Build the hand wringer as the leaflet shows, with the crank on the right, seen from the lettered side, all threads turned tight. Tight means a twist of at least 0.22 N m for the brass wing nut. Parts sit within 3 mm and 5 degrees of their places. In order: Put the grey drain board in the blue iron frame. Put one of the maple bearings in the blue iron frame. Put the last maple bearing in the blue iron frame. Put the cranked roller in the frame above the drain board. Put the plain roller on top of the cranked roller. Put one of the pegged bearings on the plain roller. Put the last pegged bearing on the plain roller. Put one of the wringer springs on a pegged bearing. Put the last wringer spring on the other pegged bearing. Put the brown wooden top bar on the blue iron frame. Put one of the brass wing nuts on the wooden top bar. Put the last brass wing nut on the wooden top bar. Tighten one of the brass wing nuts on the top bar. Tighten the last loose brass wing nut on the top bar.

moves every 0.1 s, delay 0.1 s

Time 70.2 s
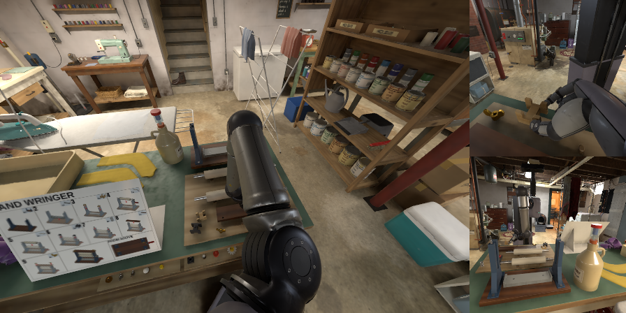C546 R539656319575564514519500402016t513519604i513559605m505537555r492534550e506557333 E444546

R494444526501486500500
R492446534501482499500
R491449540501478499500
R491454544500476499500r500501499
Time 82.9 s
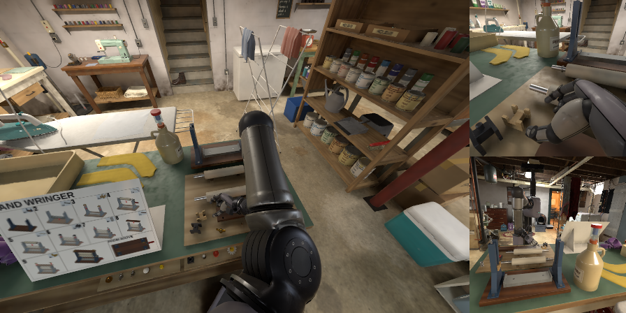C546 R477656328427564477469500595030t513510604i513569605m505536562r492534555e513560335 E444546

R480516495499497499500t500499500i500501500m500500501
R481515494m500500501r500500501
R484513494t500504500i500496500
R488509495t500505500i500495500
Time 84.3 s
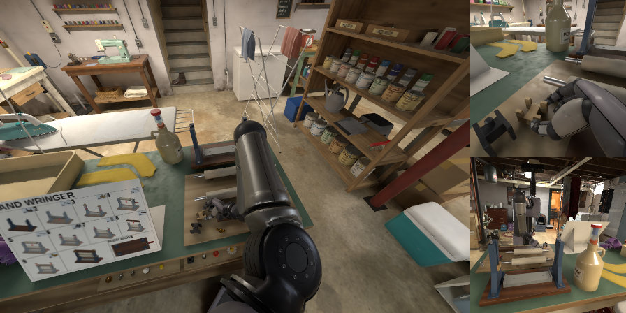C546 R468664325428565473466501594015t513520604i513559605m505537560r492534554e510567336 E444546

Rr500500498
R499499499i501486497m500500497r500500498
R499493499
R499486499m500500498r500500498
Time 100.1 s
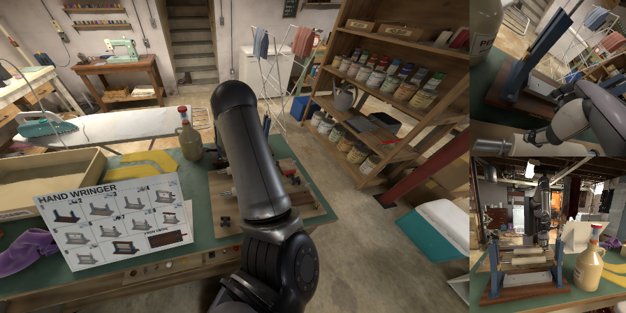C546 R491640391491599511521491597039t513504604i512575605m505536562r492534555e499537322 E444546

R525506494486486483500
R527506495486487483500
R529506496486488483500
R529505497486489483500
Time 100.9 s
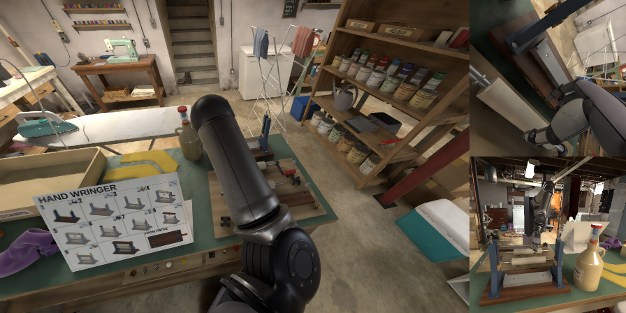C546 R508644388527595483496519598039t513504604i512575605m505536562r492534555e489544322 E444546

R519510508491495490500
R515513512493496492500
R510515514495497494500
R506512511
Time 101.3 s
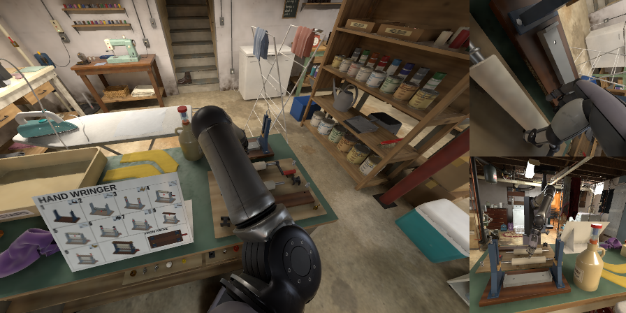C546 R515648390538589476493529595039t513504604i512575605m505536562r492534555e487552325 E444546

hold
hold
hold
hold
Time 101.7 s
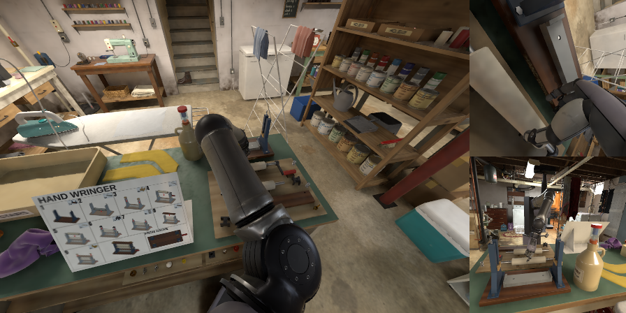C546 R516651393541587474492532594039t513504604i512575605m505536562r492534555e488557327 E444546

hold
Rt500498500i501502500m500500503
Rt500494500i503507500m499503518
Rt500489500i505511500m499521536
Rt500488499i505512499m500541538
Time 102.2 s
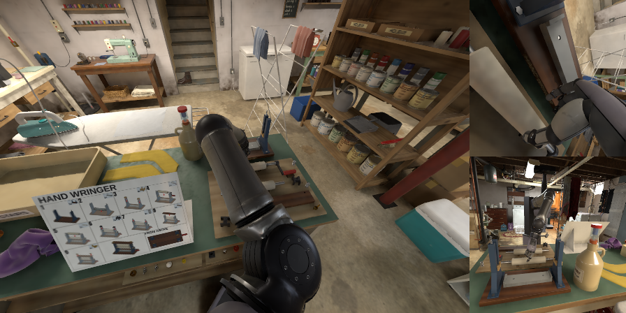C546 R516651393541587474492532594042t513502605i513577605m505536567r492534555e488557327 E444546

Ri505507499m501550526
Ri503503499m501534509
Rm501519501
hold
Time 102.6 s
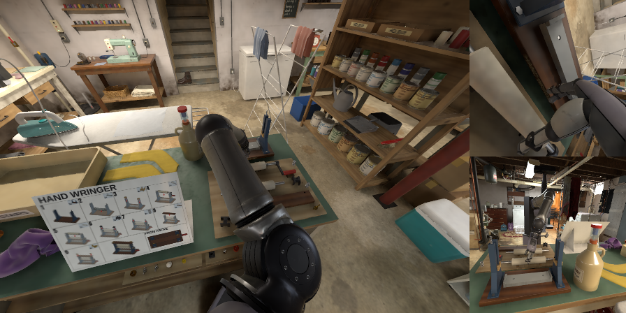C546 R516651393541587474492532594081t513490604i519589604m505583606r492534555e488557327 E444546

Rt500503501i500496501m500496500
R501503498t500511501i500489500m500489499
R503507497m500489500
R505510496m500496500
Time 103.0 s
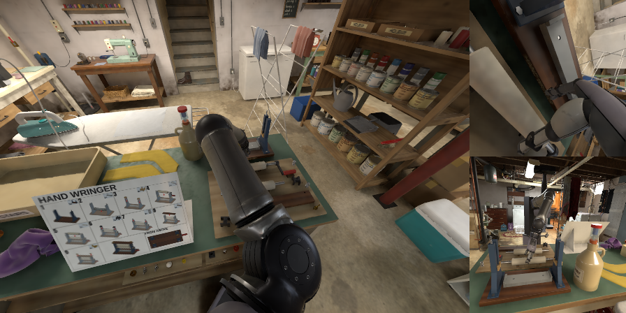C546 R516651393541587474492532594077t513493604i519582606m505583605r492534555e488557327 E444546

R506512496t500503500m500496500
R506512495500500499500t500502500i500499500m500498500
R506512495t500511500i500494500m500493499r500500499
R506512495t500505500i500497500m500498500r500500501
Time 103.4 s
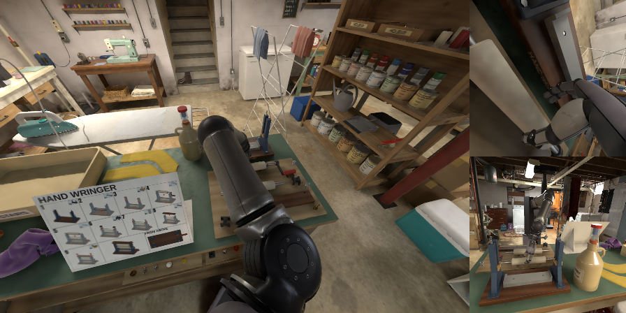C546 R518655392542587474492532594062t513501605i519576605m505576605r492534555e489559328 E444546

R506512495t501514499i500494500m500493499r500500498
R506512495t500496500i500503500m500502500r500500501
R506512495t500502500i500496500m500496500
R505509496t499503500i500495500m500496501
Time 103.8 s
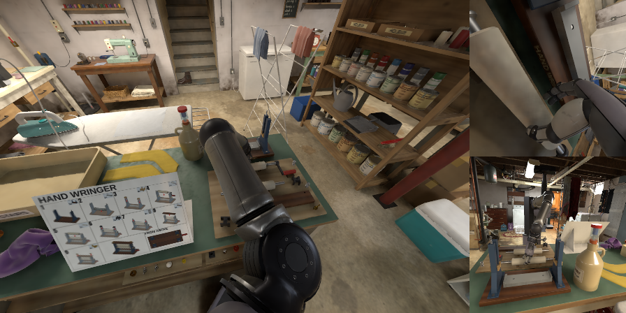C546 R520659391542587474492532594047t513511604i519571605m505571605r492534554e489561329 E444546

R503505497t500504500i500495500
R501502498t500504500i500495500m500495500
Rt500499500i500495500m500495500
Rm500497500
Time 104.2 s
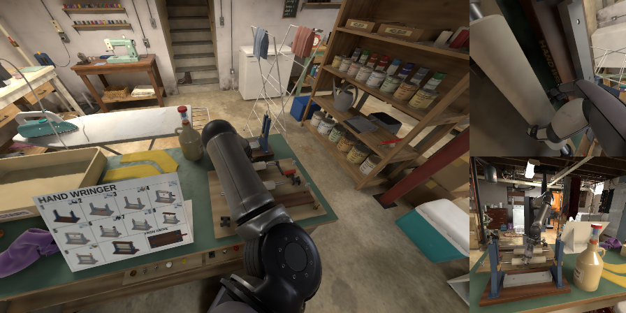C546 R521661390542587474492532594043t513512605i519567605m505567606r492534556e490562329 E444546

Rt500504500i500499500
Rt501516497i500495499m500494498r500500498
Rt502526494i499491498m500490497
Rt502526494i499489498m500488497r500500497
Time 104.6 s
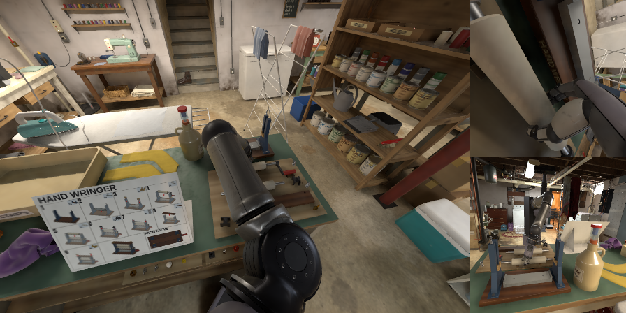C546 R521661390542587474492532594040t512512605i520565605m505566605r492534555e490563329 E444546

Rt502526493i499486497m499486496
Rr500500498
Rr500500498
Rt503526493r500500498
hold
Rr500500498
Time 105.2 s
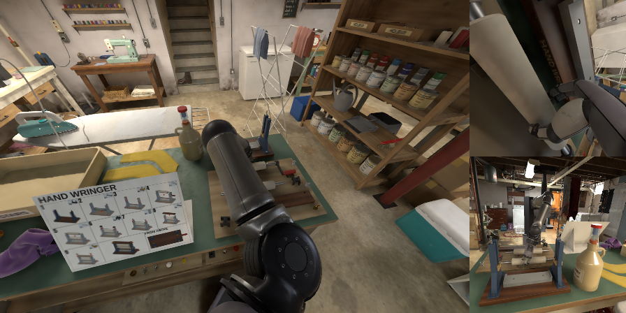C546 R521662390542587474492532594038t512514604i520564605m505566605r492534551e490563329 E444546

hold
R500498499
R500492499r500501498
R500484499
R500472499
R499460500502500500500
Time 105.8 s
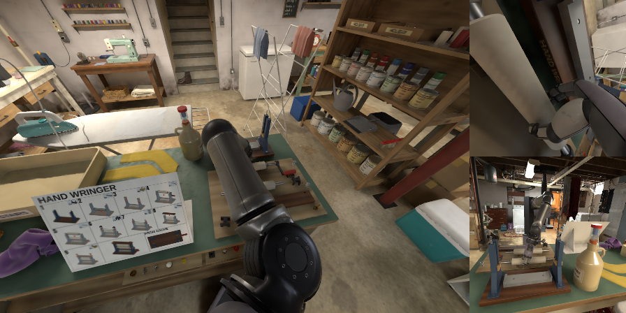C546 R521661390542587474492532594038t513514604i520564605m505566605r492535548e490561329 E444546

R499449500507500501500t500525493r500501499
R498439501512500503500
R499438503518500504500
R499440504522500505500t497525493
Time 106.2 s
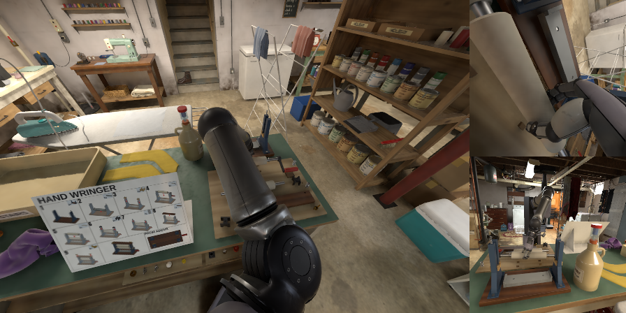C546 R521648390541589479492527596038t516514604i520565605m505565605r492535547e490551325 E444546

R499447504524501505500
R499451506525500505500
R499456507526500505500
R498458508526500505500
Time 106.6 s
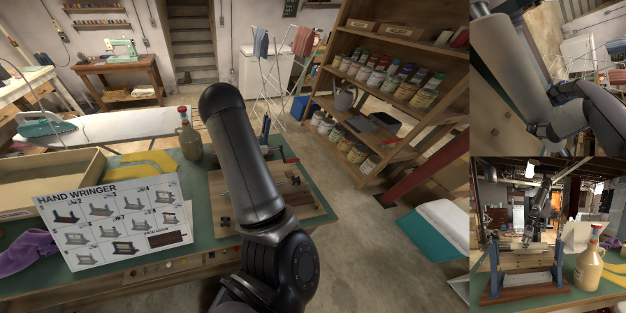C546 R521632393536593501491502600038t515514605i520564605m505565605r492536547e495536319 E444546

R498461509526500505500e531479493
R498462510526500505500t497526493m501487497r500501500e530484495
R498464511526500505500
R498465511526500506500
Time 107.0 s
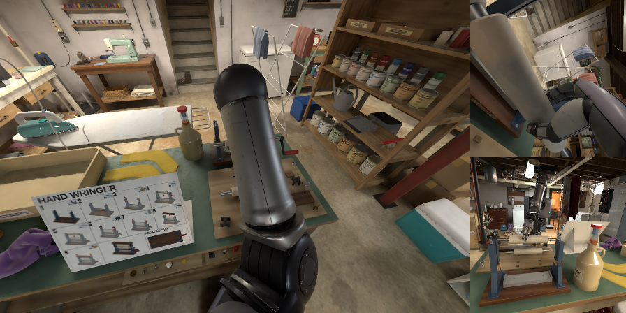C546 R520621398531591527492474596038t514514605i520564605m505564605r492536547e504528316 E444546

R497466513526500506500
R496467514526500506500
R496468516526500505500t501528493i498489498m499489497
R496469517527500505500
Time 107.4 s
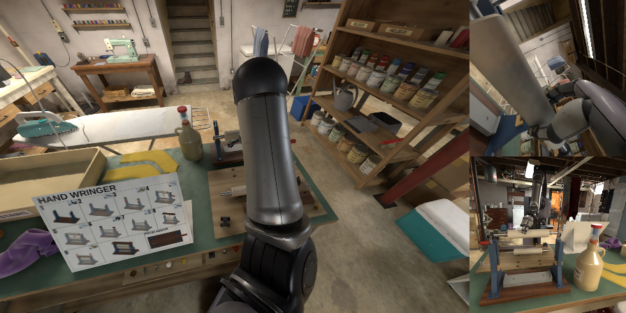C546 R519611403525582552494448585038t511512605i520562605m506564605r492537547e510526316 E444546

R497470519527500505500
R496470520527500506500
R496471523526500506500t502529492i499490498
R496472524525500505500
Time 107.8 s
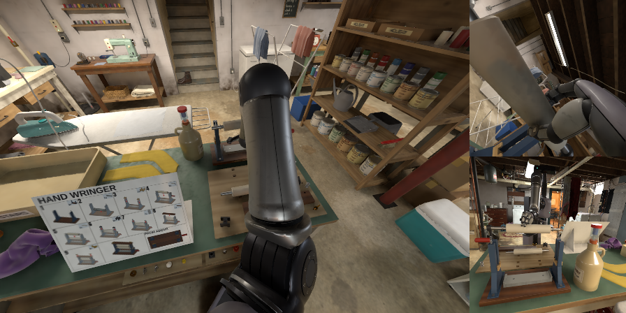C546 R518602410521566573498426567038t511512605i520562605m506563605r492537547e513530319 E444546

R496476523522500504500
R496480522519500503500t503529493
R496487521515500503500
R496494522512500503500
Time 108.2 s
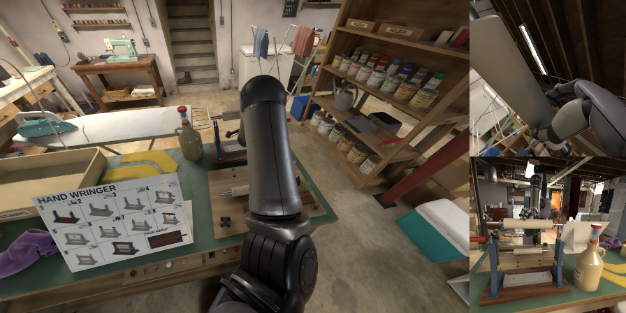C546 R516595419518547586502412547038t511511605i520561605m506563605r492537547e513536324 E444546

R497500521509500502500
R497506519507500501500t504529493
R498514512505500501500
R499523505
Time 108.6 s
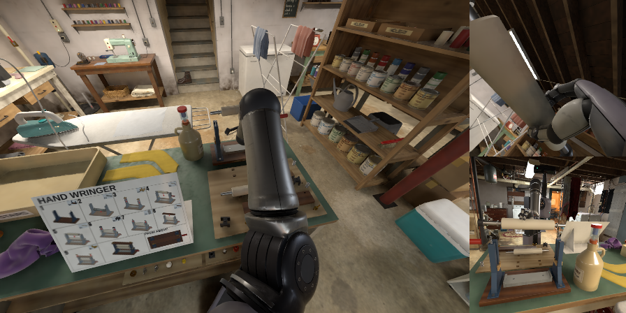C546 R515595427517538591505407537038t511511605i520561605m506563605r492537547e513544329 E444546

R500528500
R501528497
R501520497
hold
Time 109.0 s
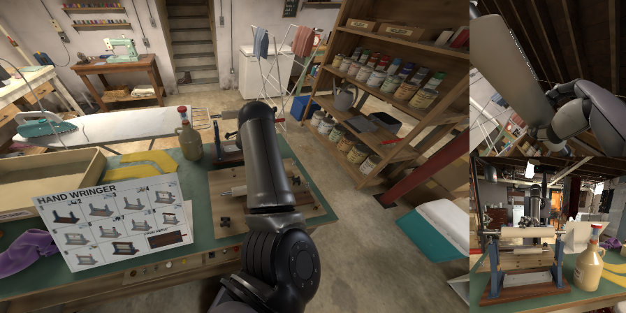C546 R515604429517536592505407535038t512511605i520561605m506562605r492537547e513553332 E444546

hold
hold
hold
hold
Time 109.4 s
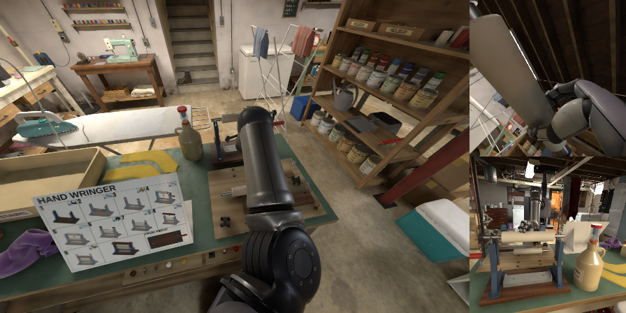C546 R515607429517535592505407535038t512511605i520561605m506562605r492537547e512556333 E444546

hold
Rt504530492
R500496496
R499495496
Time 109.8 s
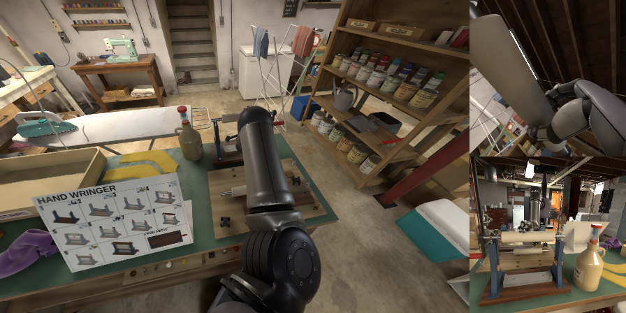C546 R515607429517536592505407535038t512511605i520561605m506562605r492537547e512556333 E444546

hold
R499495496
hold
hold
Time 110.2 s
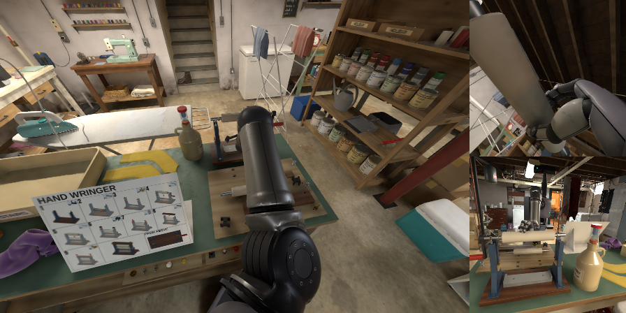C546 R515607429517536592505407535038t514511605i520561605m506562605r492537547e512555333 E444546

hold
R502501496501500499500
R503506495501500497500
R503509495
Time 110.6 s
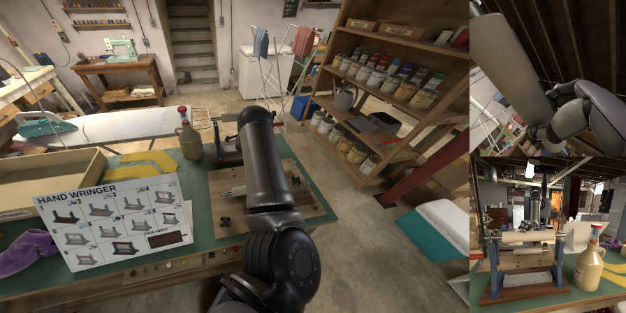C546 R515607429517535592505407535038t514511605i520561605m506562605r492537547e512555333 E444546

R501509496
R500511497
R500514497
R500524497t501530492i499492498m499492497
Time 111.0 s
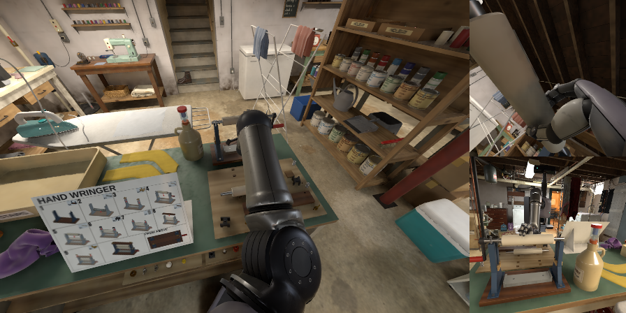C546 R515611428518535592503406535038t514511605i520561605m506562605r492537547e512559334 E444546

R500533497
R501541497
R501542497
R501537497
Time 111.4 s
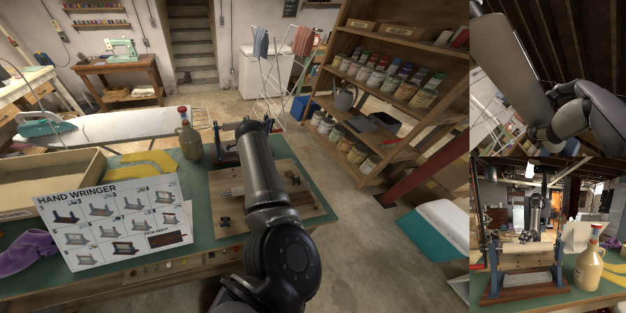C546 R515621428518535592503406535038t513511605i519561605m505562605r492537547e511568335 E444546

R501529497
R501521496
R501515496
R500511496
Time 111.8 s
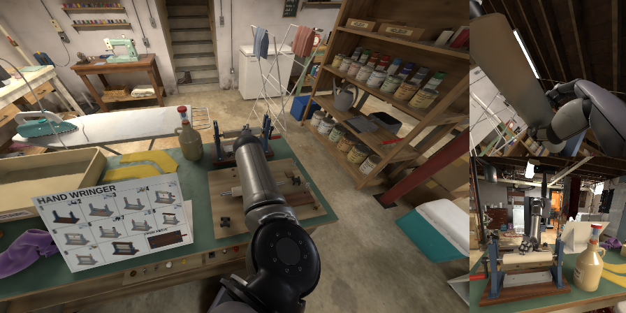C546 R516633428518534592503406535038t513510605i519561605m505562605r492537547e509580335 E444546

R500509497
R500505497
hold
hold
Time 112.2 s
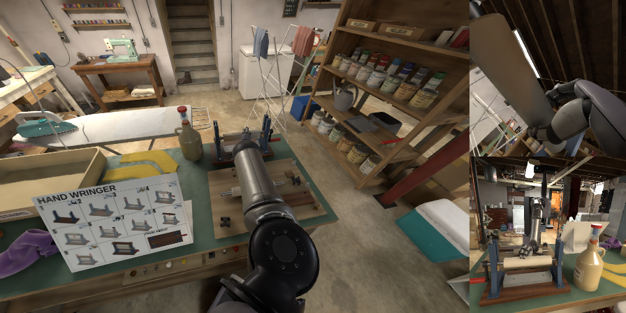C546 R516637428518535592503406535038t513510605i519561605m505562605r492537547e509584335 E444546

hold
hold
R500495497
R499494497
hold
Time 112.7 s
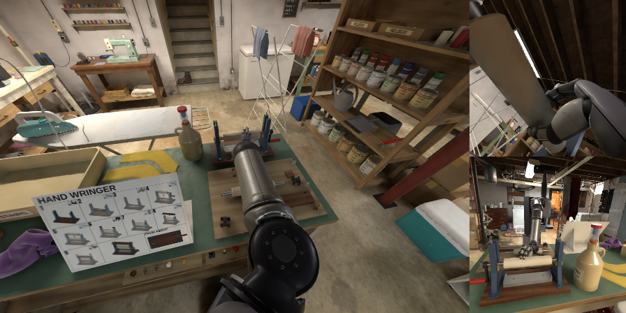C546 R516637428518535592503406535038t513511605i519561605m505562605r492537547e509585335 E444546

hold
R500496497
R500499498t501522496i500493499m500494499
Rt500508500i500498500m500498500
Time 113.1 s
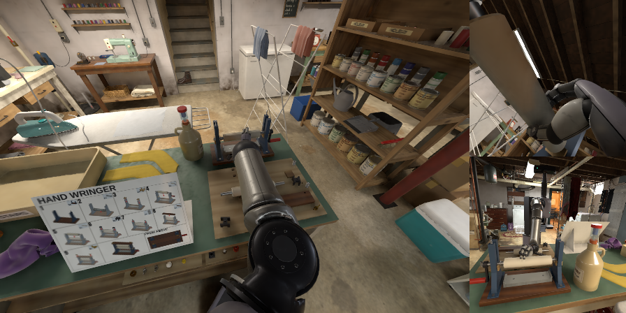C546 R515637428518535592503406535038t513511605i519561605m505562605r492537547e509584335 E444546

Rt500499500i500501500m500501500
Rt500498500i500502500m500502500
Rt500498500i500504500m500504500
R500499498t500497500i500505500m500505500
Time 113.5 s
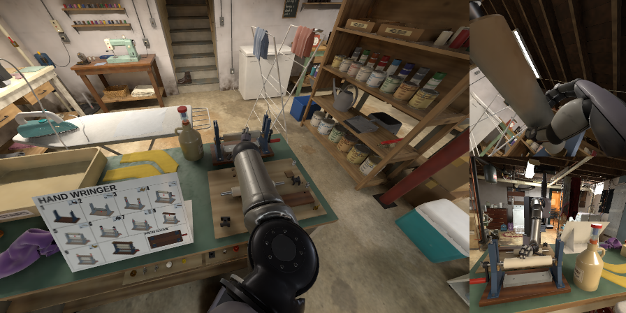C546 R515637429518534592503406534043t513507605i520563605m505564605r492537547e509585335 E444546

Rt500494499i500510500m500509500r500498504
Rt500497499r500497505
Rt500499500r500498505
Rr500499505
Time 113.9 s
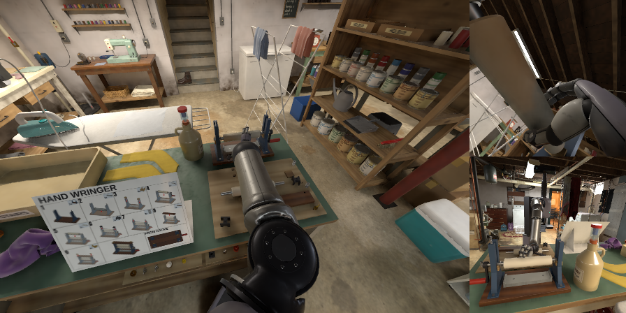C546 R515637428518534592503406534056t513503604i520572605m505572605r492534551e509585335 E444546

Rt500501500
Rt500501500r500500503
Rt500501500
hold
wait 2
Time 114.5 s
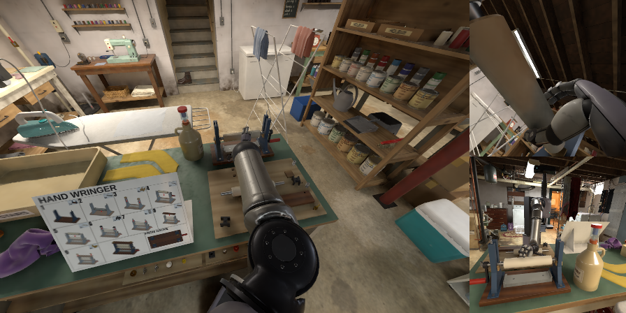C546 R515637428518534592503406534056t513505604i520573605m505573605r492534555e509585335 E444546

hold
R500500500
hold
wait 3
R497496492
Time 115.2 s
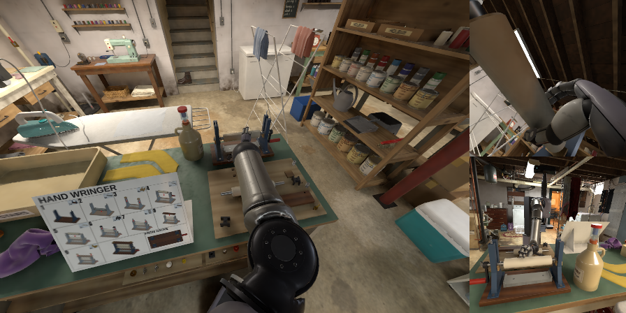C546 R516637429518534592503406535055t513505604i520573605m505573605r492534555e509586335 E444546

R495493485
R493489474
R493486466t500499500i500502500m500502500
R497484455497498502500
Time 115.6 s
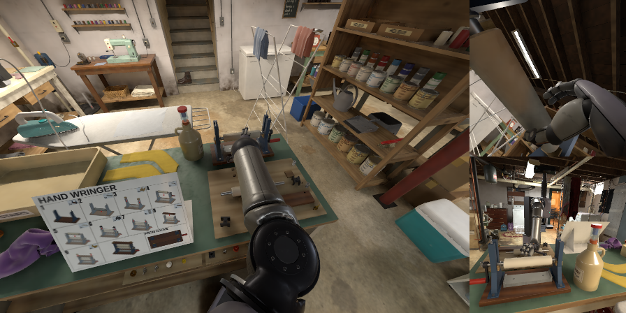C546 R514636424518535592503406535056t513505604i520573605m505573605r492534555e508582335 E444546

R502484447494496504500
R508486442490492508500t500499500
R512490440486490511500
R514493442484488512500
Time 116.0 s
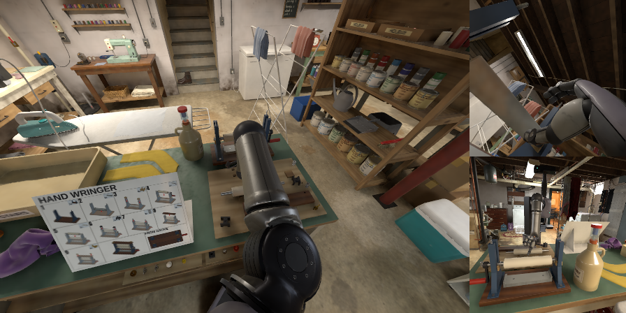C546 R514632408511542590505409541058t513504604i520575605m505575605r492534555e510567336 E444546

R516497445482488512500
R516499449481487512500
R516501452480487511500e510469490
R515502454479487510500
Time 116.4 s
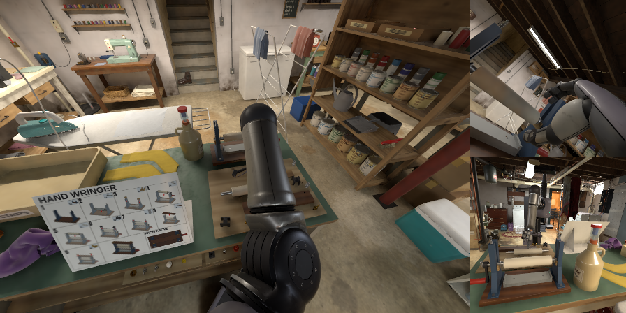C546 R519631392493559581509420559058t513504604i520575605m505575605r492534555e514554333 E444546

R515503455479488510500
R514505456479488509500
R514508456479488508500
R514510456479487507500
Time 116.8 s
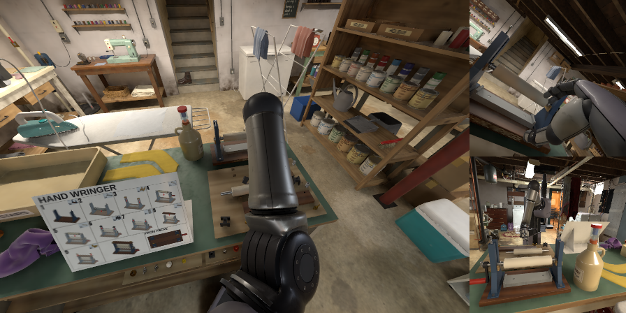C546 R523633377476574563507436577058t513504604i520575605m505575605r492534555e516546330 E444546

R514514456479487506500
R513516458480488505500
R511519461482490504500
R509523465484491503500
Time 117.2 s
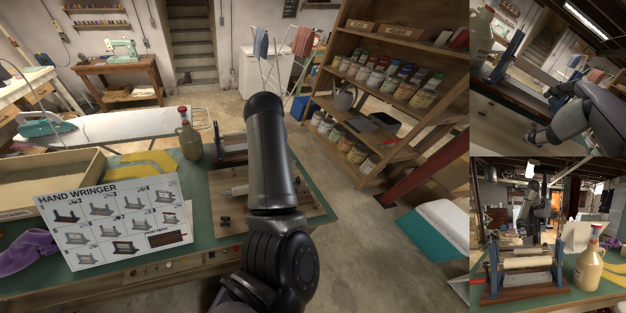C546 R527638363464583542499455589058t513504604i520575605m505575605r492534555e516545330 E444546

R506528470487492503500
R503529478491495502500
R500528486495497501500
R498519493
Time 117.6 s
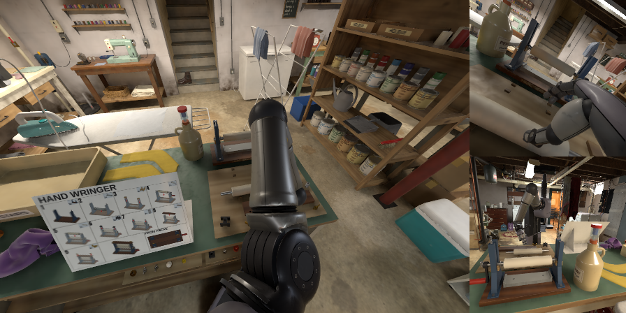C546 R528646354459587527493467594058t513504604i520575605m505575605r492534555e519551333 E444546

R498511497
hold
hold
hold
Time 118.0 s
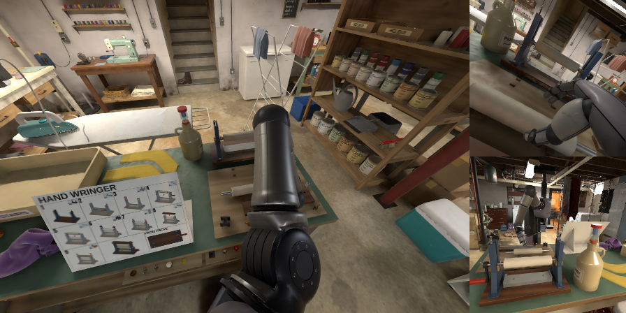C546 R528650353458587526493468595058t513504604i520575605m505575605r492534555e522554334 E444546

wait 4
R499500499
hold
hold
hold
R496508502
R492516505
R489522507
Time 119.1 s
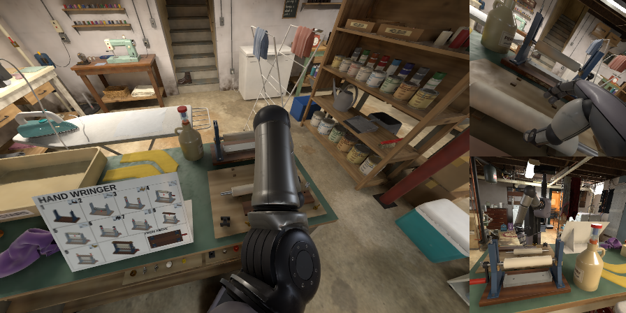C546 R528652354458587526493468595058t513504604i520575605m505575605r492534555e523555334 E444546

R488522507
R489520506
R491517505t500504500i500495500m500496500
R493513503t500505500i500494500m500495500
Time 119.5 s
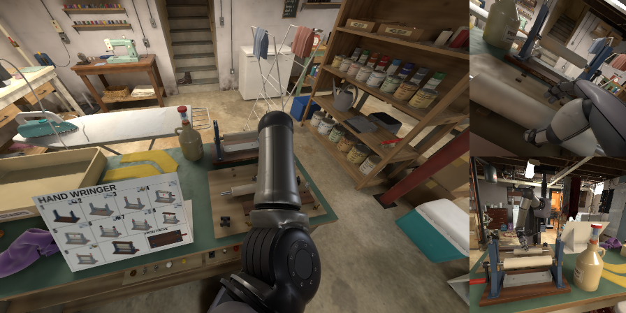C546 R524659356458587526493468595058t513504604i520575605m505575605r492534555e526559335 E444546

Rt500505500m500495500
R497504500t500505500i500495500m500495500
Rt500504500i500495500m500495500
Rt500504500i500495500m500495500
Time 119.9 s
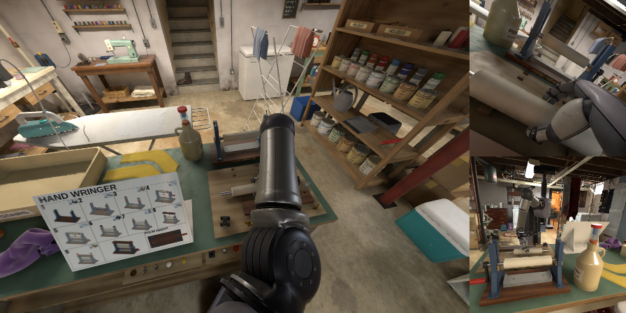C546 R523661357459587527493468594046t513509604i520568605m505569605r492534555e527561335 E444546

Rt500504500i500495500m500495500
Rt500504500i500495500m500501500
Rt499500500i500500501m500499500
Rt500508499i500497500m500495499r500499500
Rt501517497i499492499m500490498r500500498
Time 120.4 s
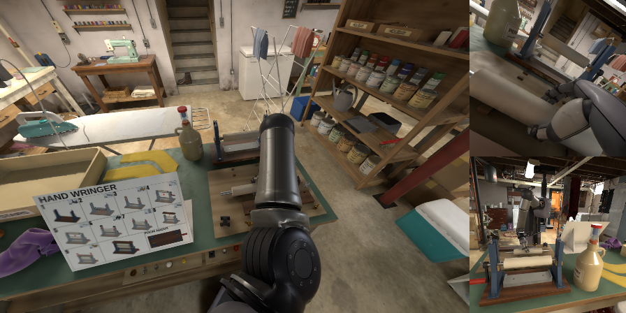C546 R523661357459587527492467594041t513512605i520564606m505567605r492534555e527561335 E444546

Rt502523495i499489497m500488497
Rr500500498
R498502499t502524495i499488498m499488497r500500498
R498496499r500500498
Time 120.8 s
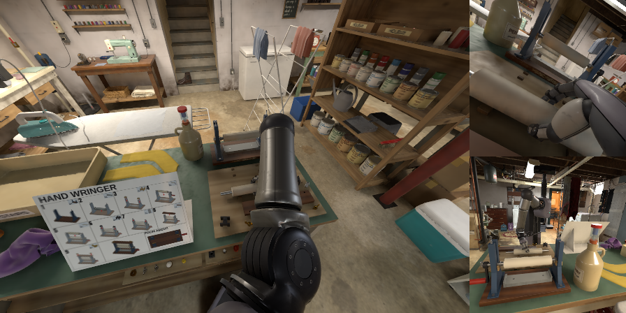C546 R523661357459587527492467594038t512513604i520562605m506565605r491535553e527561335 E444546

R498488499t502524494i499489498r500500498
R498476500t503524494m500488497r500500498
R498463500t503522495i499490498m500489497r500500498
R498448501t504525494i499490498m500488497
